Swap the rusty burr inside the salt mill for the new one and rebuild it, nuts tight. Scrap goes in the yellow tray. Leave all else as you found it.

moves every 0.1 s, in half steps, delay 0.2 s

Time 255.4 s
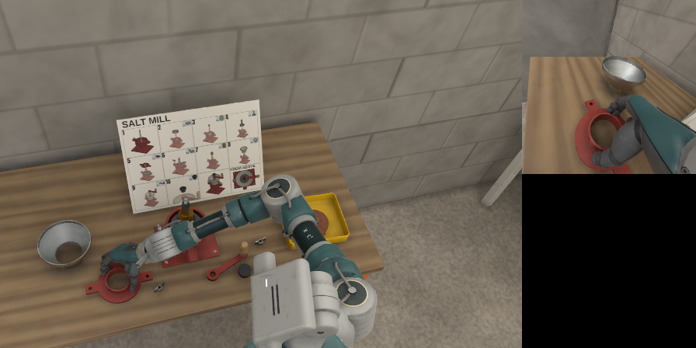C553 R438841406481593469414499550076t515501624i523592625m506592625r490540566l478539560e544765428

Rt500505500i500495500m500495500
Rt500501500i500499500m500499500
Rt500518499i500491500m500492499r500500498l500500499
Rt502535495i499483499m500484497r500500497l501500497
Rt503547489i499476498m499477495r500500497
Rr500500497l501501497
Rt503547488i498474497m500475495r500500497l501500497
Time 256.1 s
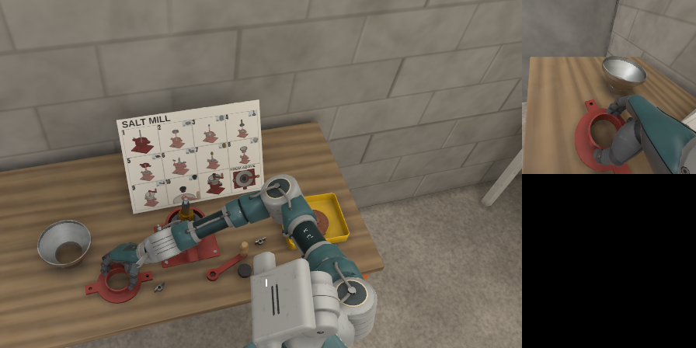C553 R438842406481593469414499550065t515507624i524587625m506588625r490540565l479539559e544765428

Rr500500497l500500498
Rt503547487m500476494r500500497l500500498
R501496497
R501478497r500501497l500501498
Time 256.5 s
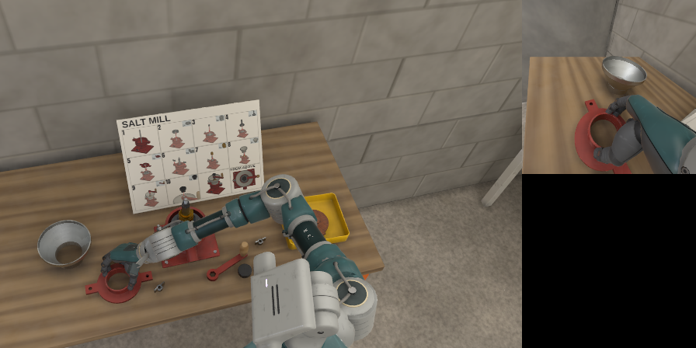C553 R438841406481593469414500551064t516508625i524587625m506587625r490540561l479539555e544765428

R502456499500500500500
R512426509e514448516
R525408517t505547487r500501498l500501498e529432522
R534398524e544428523
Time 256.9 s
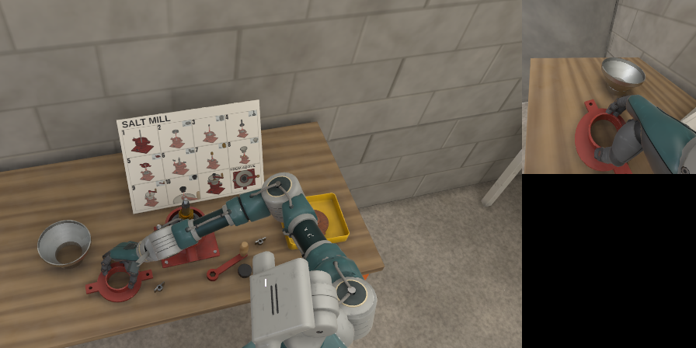C553 R439836406482593469414500551064t514508625i524587625m506587625r490541558l478540553e546760430

R536396525e545430518
R535396526r499502499e548430515
R534396524
R534396524
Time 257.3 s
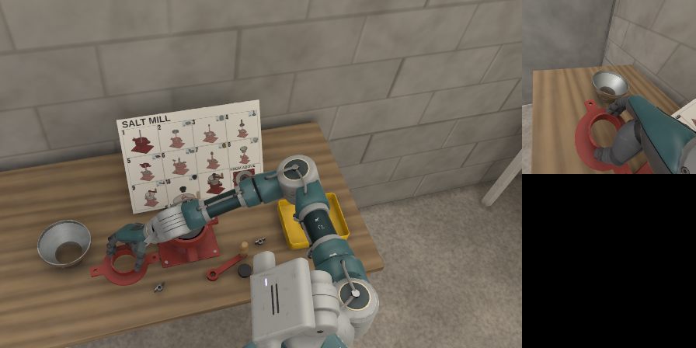C553 R445819411481593469414500551064t514508625i524587625m506587625r490541556l478541551e553750433

R536396525e552440503
R537398527e549446500
R537400527e548456498
R546410535e556468497
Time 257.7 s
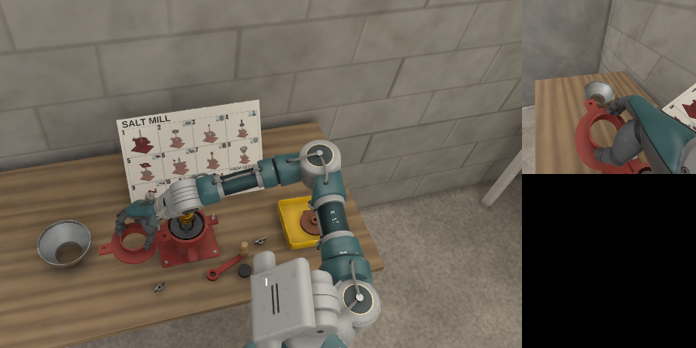C553 R453796418482593469414500550064t514508625i524587625m506587625r490543556l478541551e566734435

R558424544500500500500e566478496
R572450553t506547487e575496495
R578478560e578512494
R579506562e576524493
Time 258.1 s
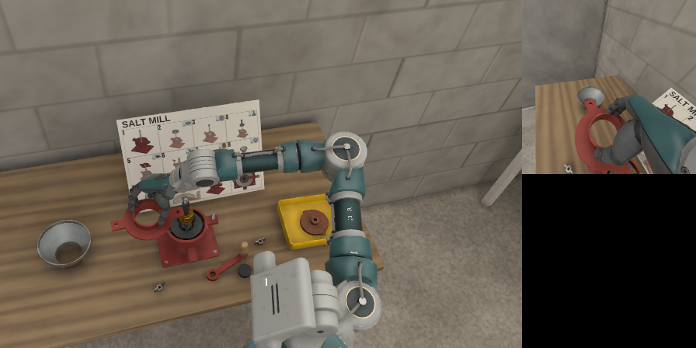C553 R462781425482593469414500551064t514508625i524587625m506587625r490543556l478541551e576729434

R573522557e569528491
R555544542e551530493
R537560527e530530496
R517568511500500500500e513530500
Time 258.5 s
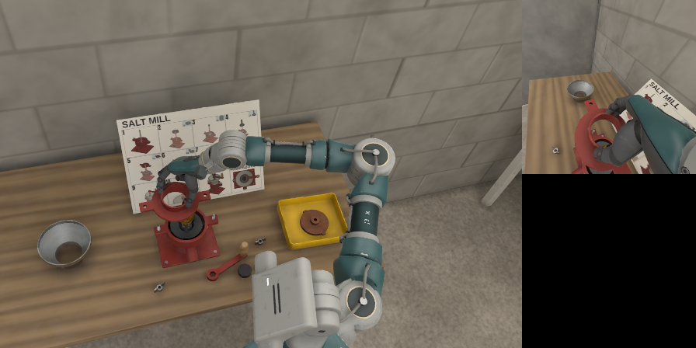C553 R479782439481593469414499551064t515508625i524587625m506587625r490543556l478541551e594735432

R505568502e503524501
R499566498
R501562496
R501546496
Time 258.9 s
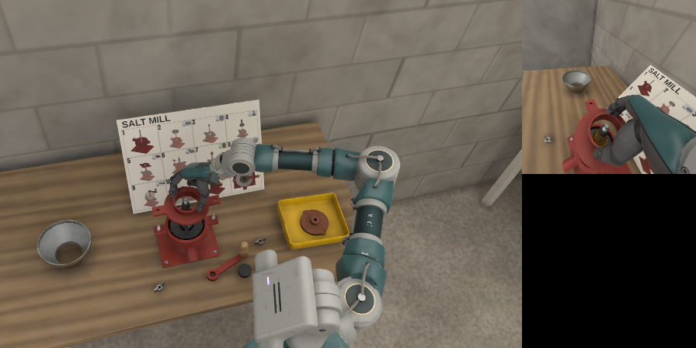C553 R483797442481593469414500550064t515508625i524587625m506587625r490543556l478541551e594740433

R501532496
R499512498
R499500498
hold
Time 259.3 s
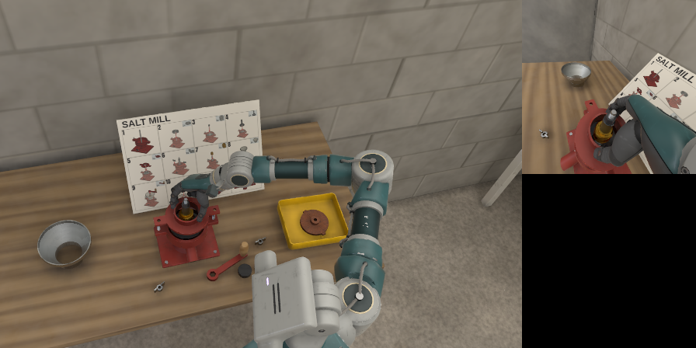C553 R483807442481593469414500550064t515508625i524587625m506587625r490543556l478541551e593743433

hold
hold
hold
hold
